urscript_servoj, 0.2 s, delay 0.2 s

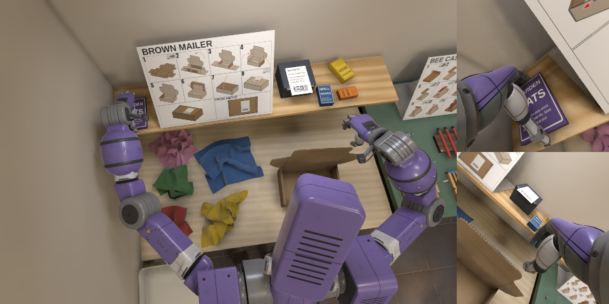R joints 87 64 -19 121 69 -101 28, 478 -305 350, 9 -8 -99, 99 13 7, 44, tips 15 17 124, 21 76 125, 4 76 126, -13 76 122. L joints 115 45 -56 48 62 -72 -3, 691 442 289, 2 9 -100, -100 -3 -2, 96, tips 16 26 116, 21 -115 118, 4 -115 123, -13 -116 116. Torso joints 393. Base. Camera 180 142 1216, 32 -3 -95, -13 -99 -1
servoj([1.5135, 1.1127, -0.3290, 2.1190, 1.1973, -1.7671, 0.4962]) # right
rq_move(138) # right
set_thumb([0.015, 0.017, 0.124]) # right
set_index([0.021, 0.076, 0.125]) # right
set_middle([0.004, 0.076, 0.126]) # right
set_ring([-0.013, 0.076, 0.122]) # right
servoj([2.0043, 0.7871, -0.9743, 0.8340, 1.0789, -1.2545, -0.0441]) # left
rq_move(0) # left
set_thumb([0.016, 0.026, 0.116]) # left
set_index([0.021, -0.115, 0.118]) # left
set_middle([0.004, -0.115, 0.123]) # left
set_ring([-0.013, -0.116, 0.116]) # left
set_torso([0.393])
set_base([0.000, 0.000, 0.0000])

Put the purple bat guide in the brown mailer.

servoj([1.5136, 1.1132, -0.3283, 2.1200, 1.1981, -1.7675, 0.4968]) # right
rq_move(137) # right
set_thumb([0.015, 0.018, 0.124]) # right
set_index([0.021, 0.077, 0.125]) # right
servoj([2.0714, 0.7799, -0.9661, 0.8220, 1.0699, -1.3324, -0.0553]) # left
set_thumb([0.013, 0.016, 0.120]) # left
set_index([0.020, -0.104, 0.122]) # left
set_middle([0.004, -0.099, 0.126]) # left
set_ring([-0.013, -0.114, 0.117]) # left
set_base([0.000, 0.000, -0.0001])
